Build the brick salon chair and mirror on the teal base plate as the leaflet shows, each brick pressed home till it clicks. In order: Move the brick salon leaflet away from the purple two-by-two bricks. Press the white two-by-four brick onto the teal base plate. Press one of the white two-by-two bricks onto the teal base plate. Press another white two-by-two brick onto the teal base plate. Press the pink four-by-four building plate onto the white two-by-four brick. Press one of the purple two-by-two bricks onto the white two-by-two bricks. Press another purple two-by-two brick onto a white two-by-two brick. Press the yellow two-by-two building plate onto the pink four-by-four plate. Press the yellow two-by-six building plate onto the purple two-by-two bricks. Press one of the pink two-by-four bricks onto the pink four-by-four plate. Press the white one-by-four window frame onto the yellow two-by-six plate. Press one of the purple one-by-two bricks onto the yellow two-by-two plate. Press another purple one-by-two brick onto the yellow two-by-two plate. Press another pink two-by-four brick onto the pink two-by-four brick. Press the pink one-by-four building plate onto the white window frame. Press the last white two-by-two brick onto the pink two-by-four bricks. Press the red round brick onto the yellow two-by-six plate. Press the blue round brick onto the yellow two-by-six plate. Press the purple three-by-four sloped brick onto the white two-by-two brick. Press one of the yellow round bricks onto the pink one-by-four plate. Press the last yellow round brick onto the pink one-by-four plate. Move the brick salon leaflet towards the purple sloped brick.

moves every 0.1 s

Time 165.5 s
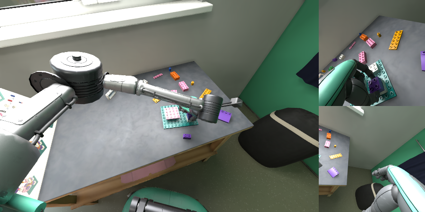C552 R600537287500600499521501598096t515488623i521606624m504606625r487607622l472604602e620516187 L531619328500600502520502402013t515473623i521433625m507455563r490457556l478459551e454549308 E512540

L499511499m500500499
L498512499t507465485l500499499
hold
L497510499
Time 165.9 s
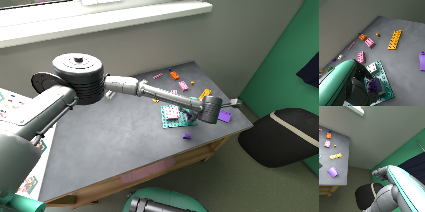C552 R600537287500600499521500598096t515488623i521606624m504606625r487607622l472604602e620516187 L531620328500600503520503402013t512472623i515433624m507455563r490457556l478458551e454549308 E512540

hold
hold
L497507499
L497504499
L498503500
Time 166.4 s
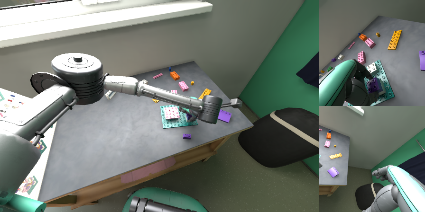C552 R600537287500600499521501598096t515488623i521606624m504606625r487607622l472604602e620516187 L531619328500600502520502402013t513473623i515433624m507455563r490457556l478458551e453549308 E512540

L498501500t505472490i505527490
Lt501490498i501509498
L499501500t499500500i498500500
Lt498501500i497499500
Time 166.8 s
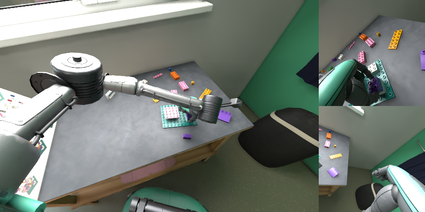C552 R600537287500600499521501598096t515488623i521606624m504606625r487607622l472604602e620516186 L531619328500600502520502402015t512474624i516432625m507455563r490457556l478458551e453549308 E512540

Lt500501500i499499500
Lt501502500i500498500
Lt501503499i500497499
Lt501504499i500497499
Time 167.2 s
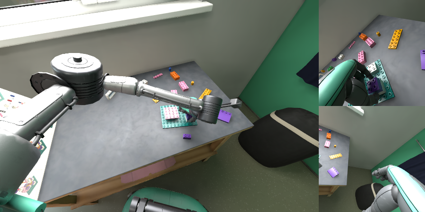C552 R600537287500600499521501598096t515488623i521606624m504606625r487607622l472604602e620516186 L531620327500600502520502402019t513476624i515429625m507455563r490457556l478458551e453549308 E512540

Lt501504500i500498500m500501503r500501502l500501501
Li500500501m500501506r500500504l501503503
Lt502501501i500500501r500501504l501502506
Lm500500506l501502505
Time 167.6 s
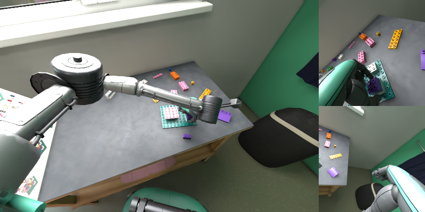C552 R600537287500600499521501598096t515488623i521606624m504606625r487607622l472604602e620516186 L531620327500600502520502402023t513480623i515427625m507457567r490457559l478460553e453549308 E512540

Lm500500506r500503504l500500502
Li500499500r500502505l500500502
L499497500t500502500i500497500
L498487501l501501502e497490502
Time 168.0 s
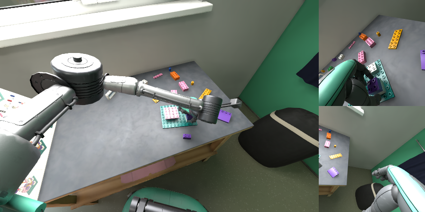C552 R600537287500600499521501598096t515488623i521606624m504606625r487607622l472604602e620516186 L530619327500600502520502402024t515480624i515426625m507457573r490460565l478461557e453549308 E512540

L494476503m500500501r500500501l500500502
L481473509500498500500l500500502
L466476515500497500500
L455485521500496500500e458487500
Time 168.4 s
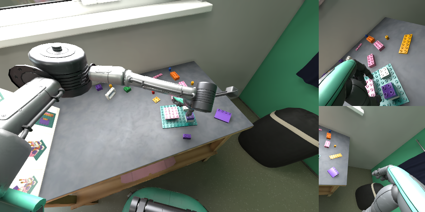C552 R600537287500600499521501598096t515488623i521606624m504606625r487607622l472604602e620516186 L522609331500600502522502403026t515482624i515424625m507457574r490460566l478461560e444543309 E512540

L450494524499496500500l501500500e455490496
L448499525499496500500e454494492
L447501525500496500500e455495489
L447502524500496500500e458496487
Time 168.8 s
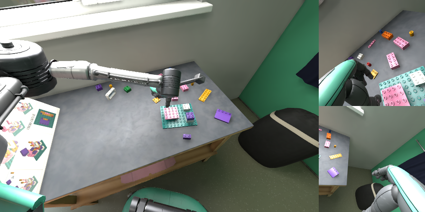C552 R600537287500600499521501598096t515488623i521606624m504606625r487607622l472604602e620516186 L500608342500600502528502404026t515482624i515424625m507457574r490460566l479461560e424540306 E512540

L448501524500495500500e461497485
L448501525500495501500e463498483
L447501525499496501500e467497482
L447501524499496500500e471498482
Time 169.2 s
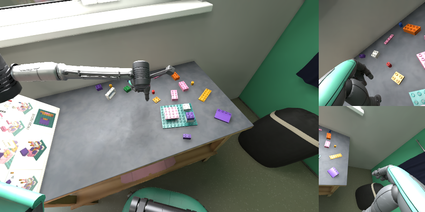C552 R600537287500600499521501598096t515488623i521606624m504606625r487607622l472604602e620516186 L477608353500600501534501406026t515482624i515424625m507457574r490460566l479461560e408538299 E512540

L448500525500495500500e473497482
L448501525500496500500e476498482
L448501525500496500500e479498483
L448501524500496500500e483499485
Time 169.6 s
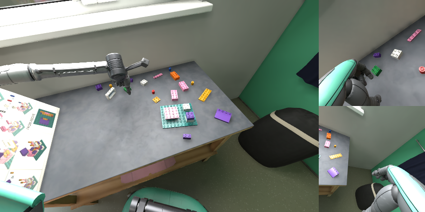C552 R600537287500600499521501598096t515488623i521606624m504606625r487607622l472604602e620516186 L454609363500600500540500408026t515482624i515424625m507457574r490460566l479461560e398537291 E512540

L447501524500495500500e486500487
L447500525501495500500e489500489
L448501525501496500500e492500491
L448501525500496500500
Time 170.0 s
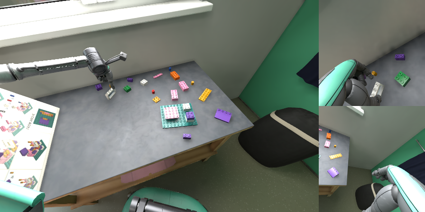C552 R600537287500600499520501598096t515488623i521606624m504606625r487607622l472604602e620516186 L431609374500600500546500411026t515482624i515424625m507457574r490460566l479461560e393537286 E512540

L448501524500496501500
L450504523500496501500
L454506522500496500500
L466511516501497500500
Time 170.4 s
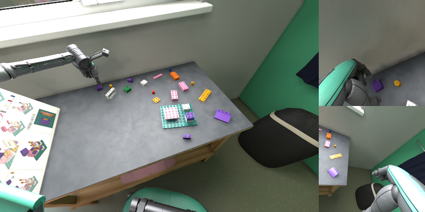C552 R600537287500600499521501598096t515488623i521606624m504606625r487607622l472604602e620516186 L410611385500600499551499414026t515482624i515424625m507457574r490460566l479461560e393539286 E512540

L479515510501498500500
L491511505
hold
hold
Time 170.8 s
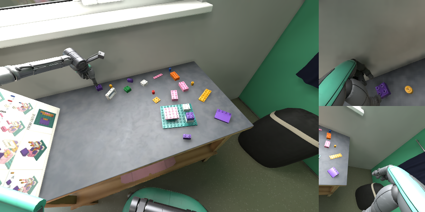C552 R600537287500600499521501598096t515488623i521606624m504606625r487607622l472604602e620516186 L404616387500600500553500415026t515482624i515424625m507457574r490460566l479461560e394541288 E512540

L500499499
L500501499
L502510498e502499502
L504518496500501500500
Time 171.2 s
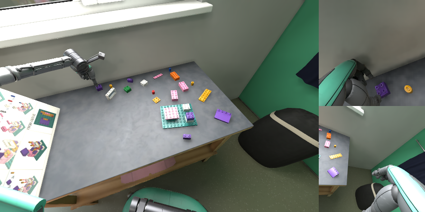C552 R600537287500600499521501598096t515488623i521606624m504606625r487607622l472604602e620516186 L404617387500600500553500415026t515482624i515424625m507457574r490460566l479461560e395541288 E512540

L503520497
L501519499
L500511500
L501503500
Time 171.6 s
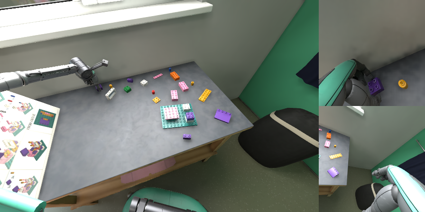C552 R600537287500600499521501598096t515488623i521606624m504606625r487607622l472604602e620516186 L405625386500600500552500415026t515482624i515424625m507457574r490460566l479461560e396543289 E512540

hold
Lt500498500i500502500
Lt500492500i500508500
Lt500489500i500512500
Lt500490500i500511500
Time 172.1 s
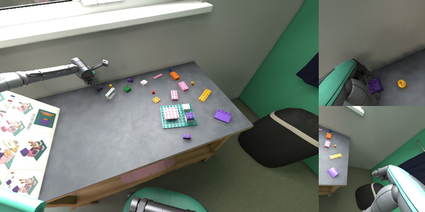C552 R600537287500600499521501598096t515488623i521606624m504606625r487607622l472604602e620516186 L405625386500600500552500415020t515477624i515429625m507457574r490460566l479461560e396543289 E512540

Lt500499500i500503499
Lt501493498i501508497m500500497r500499498l500500498
Lt502487496i503513495r500500497
Lt502485496i502513496m500500497r500500497l501500497
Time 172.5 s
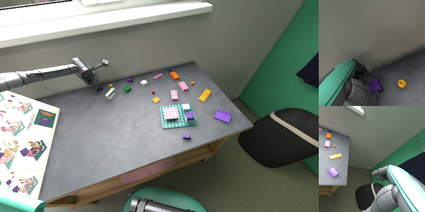C552 R600537287500600499521501598096t515488623i521606624m504606625r487607622l472604602e620516186 L405625386500600500552500415015t515475624i515433625m507457572r490460564l479461558e396543289 E512540

Lt501484496i502514496m500500497r500500497
Lm500500497r500500497l501499497
Lm500500497r500500497
Lm500500497r500500497l500500498
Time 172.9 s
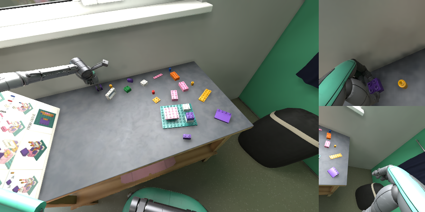C552 R600537287500600499521501598096t515488623i521606624m504606625r487607622l472604602e620516186 L405625386500600500552500415015t515474624i515433625m507456568r490460561l479460555e396543289 E512540

Lm500500497r500499497l500500498
L500497500
L502486499i502514497m500500497r500499498l500499498
L507474498500501500500
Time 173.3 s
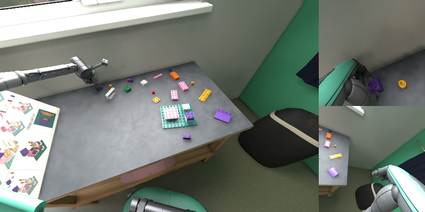C552 R600537287500600499521501598096t515488623i521606624m504606625r487607622l472604602e620516186 L405622386500600500552500415015t515474624i515433625m507456565r490459558l479460553e395542288 E512540

L522470492500503500500
L539473486500505500500m500499499r499499499l500499499
L551481483500506500500e499491500
L556490481499506500500
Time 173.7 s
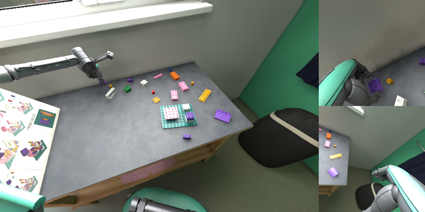C552 R600537287500600499521501598096t515488623i521606624m504606625r487607622l472604602e620516187 L420611381500600501547501412015t515474624i516433625m507456563r490458556l478459551e393539286 E512540

L559494480499505500500r500498499
L558496480499505500500
L559496480500506500500e513498513
L559496480500506500500e516497515
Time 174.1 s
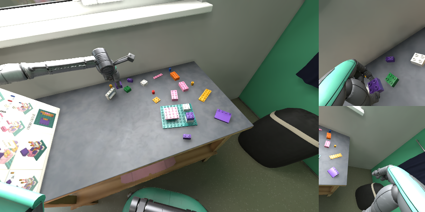C552 R600537287500600499521501598096t515488623i521606624m504606625r487607622l472604602e620516187 L442610374500600500540500409015t515474624i516433625m507455563r490457556l478458551e397538291 E512540

L558495481499506500500e519498516
L558495481499506499500e524499518
L558496480500506499500e526500518
L558496480500506500500e529501518
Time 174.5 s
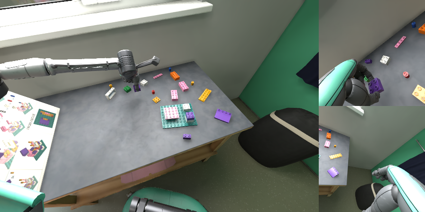C552 R600537287500600499521501598096t515488623i521606624m504606625r487607622l472604602e620516186 L471607364500600500531500405015t515474624i516433625m507455563r490457556l478458551e407537298 E512540

L558496480500506500500t502486497e532501518
L558495480500506499500e535500517
L558496480499506500500e538501516
L558495481500506500500e542501514
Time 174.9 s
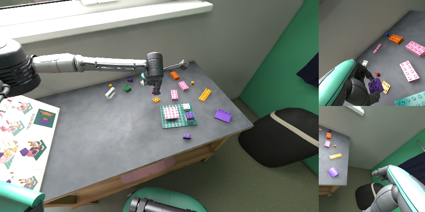C552 R600537287500600499521501598096t515488623i521606624m504606625r487607622l472604602e620516186 L496605355500600500522500403015t515474624i516433625m507455563r490457556l478458551e422537305 E512540

L558496480500506500500e543502511
L557498480500506499500e544503508
L554508481500505499500e544507505
L547517484500505500500e542511502
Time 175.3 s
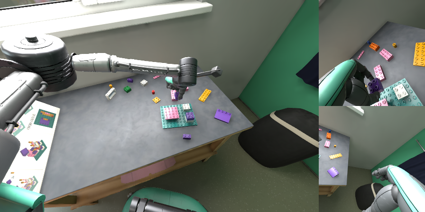C552 R600537287500600499521501598096t515488623i521606624m504606625r487607622l472604602e620516187 L521606347500600500514500401015t515474624i516433625m507455563r490457556l478458551e442539310 E512540

L530524490500504500500e529514500
L513527495e514514499
L503517499
L500505500
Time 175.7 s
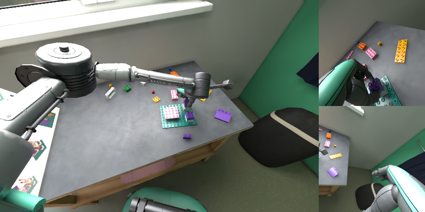C552 R600537287500600499520501598096t515488623i521606624m504606625r487607622l472604602e620515186 L530615344500600500511500401015t515474624i516433625m507455563r490457556l478458551e450544309 E512540

hold
hold
L499501499
L498503499500499500500
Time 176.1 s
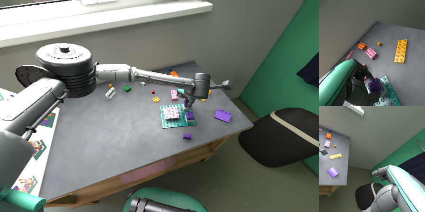C552 R600537287500600499521501598096t515488623i521606624m504606625r487607622l472604602e620516186 L530616344500600500511500401015t515474624i516433625m507455563r490457556l478458551e450544309 E512540

L497503499
L498503499
L499503500
L500504500
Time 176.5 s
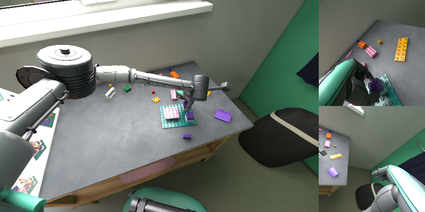C552 R600537287500600499521501598096t515488623i521606624m504606625r487607622l472604602e620516186 L529617344500600500512500401015t515474624i516433625m507455563r490457556l478458551e449545309 E512540

hold
hold
L500501500
hold
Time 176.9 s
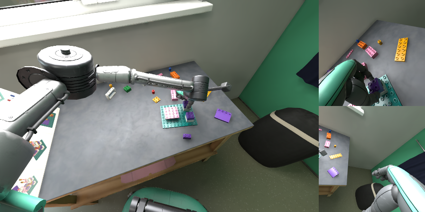C552 R600537287500600499521501598096t515488623i521606624m504606625r487607622l472604602e620516187 L529617344500600500512500401015t515474624i516433625m507455563r490457556l478458551e450545309 E512540

hold
L501501500t502485496
L501502500
L501503500
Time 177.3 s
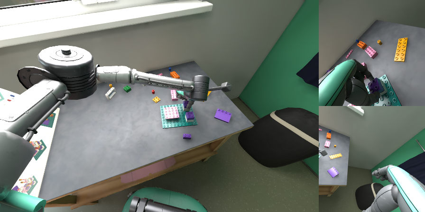C552 R600537287500600499521501598096t515488623i521606624m504606625r487607622l472604602e620516186 L529617344500600500511500401015t515474624i516433625m507455563r490457556l478458551e450545309 E512540

hold
hold
L500503500t503481494i502518494
L500505500t504470489i504529488m500500501r500501501
L499507499t505464485i506535484
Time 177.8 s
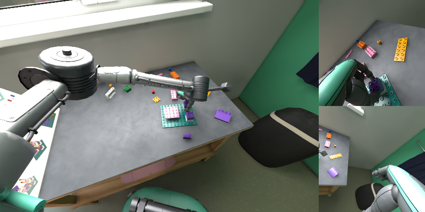C552 R600537287500600499521501598096t515488623i521606624m504606625r487607622l472604602e620516187 L529618344500600500512500401014t517473624i523434625m507455564r490457556l478458551e450546309 E512540

L499509499t504463484i503536483m500499500
L499512499500501501500r500499500
L498512499t507464484r500499499
Lt506464485m500500499
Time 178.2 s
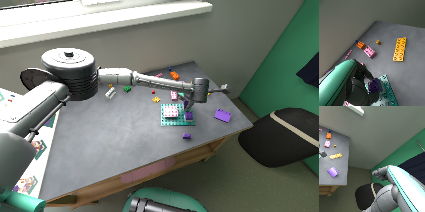C552 R600537287500600500521500598096t515488623i521606624m504606625r487607622l472604602e620516187 L530619344500600501511501401014t513473623i516433625m507455563r490457556l478458551e450547309 E512540

L497511500
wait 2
L497506499
L497501499t505473490i504528489
L497500500t501490498i501510498
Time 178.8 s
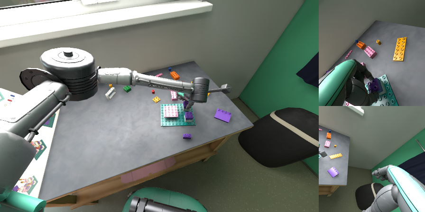C552 R600537287500600499520501598096t515488623i521606624m504606625r487607622l472604602e620516187 L529618344500600501511501401014t513473623i516433625m507455562r490457556l478458551e450546309 E512540

Lt500501500i500499500
hold
Lt500501500i500498500
Lt500501500i500498500
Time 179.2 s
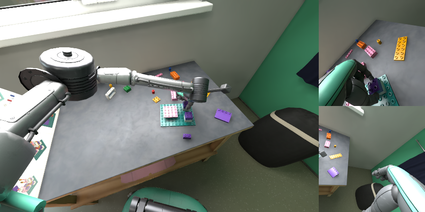C552 R600537287500600499521501598096t515488623i521606624m504606625r487607622l472604602e620516186 L529619344500600500511500401018t513476624i516431625m507455562r490457556l478458551e450546309 E512540

Lt500506500i500496500m500501502r500501501l500501501
Lt502506500i500495500m500501505r500501502l500500503
Lt502503500i500497500m500501506r500502506l500501503
Lm499500506r500501504l501502506
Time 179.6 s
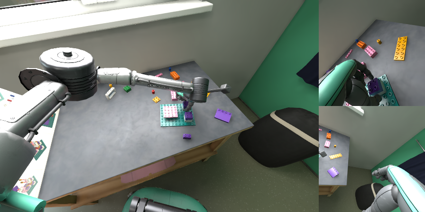C552 R600537287500600499521501598096t515488623i521606624m504606625r487607622l472604602e620516186 L529619344500600500511500401025t514481624i515426625m507456568r490459560l478459554e450546309 E512540

Li500501500m499500506r500501507
Lt501499501m500500505r500501505l500500503
L500499500r500501503l500500502
Lr500500502
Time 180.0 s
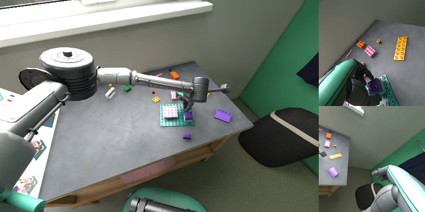C552 R600537287500600499521501598096t515488623i521606624m504606625r487607622l472604602e620516186 L529619344500600500511500401023t515480625i516427625m507456573r490460565l478461559e450546309 E512540

L500497500m500500501r500500501
L500492500
L500487500
L500486499e499490501
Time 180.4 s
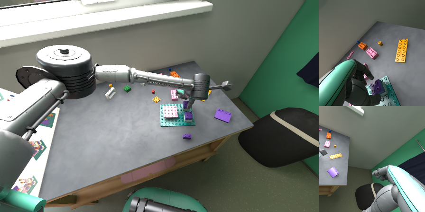C552 R600537287500600499521501598096t515488623i521606624m504606625r487607622l472604602e620516186 L529615343500600500511500401023t515479625i516427625m506456574r490460566l478461559e449545309 E512540

L500488500
L500492500
hold
hold
Lt500496500i500502500
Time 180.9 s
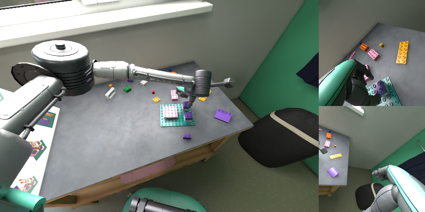C552 R600537287500600499521501598096t515488623i521606624m504606625r487607622l472604602e620516186 L529612344500600500511500401023t515479625i516427625m506456574r490460566l478461559e449543309 E512540

Lt500494500i500504500
Lt500494500i500504500
Lt500495500i500504500
Lt500495500i500504500
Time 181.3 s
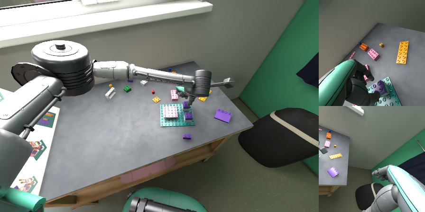C552 R600537287500600499521501598096t515488623i521606624m504606625r487607622l472604602e620516186 L529612344500600500511500401015t515473625i516431625m506456574r490460566l478461559e449543309 E512540

Lt500495500i500504500
Lt500495500i500505500
Lt500495500i500505500
Lt500495500i500505500
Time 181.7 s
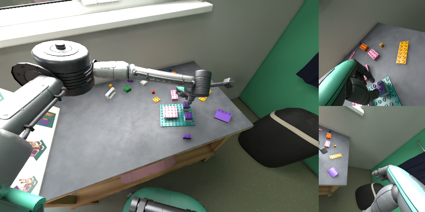C552 R600537287500600499521501598096t515488623i521606624m504606625r487607622l472604602e620516186 L529612344500600500511500401006t515467625i516437626m506456574r490460566l478461559e449543309 E512540

Lt500495500i500505500
Lt499495500i500505500
Lt499495500i500505500
Lt500494500i501505500
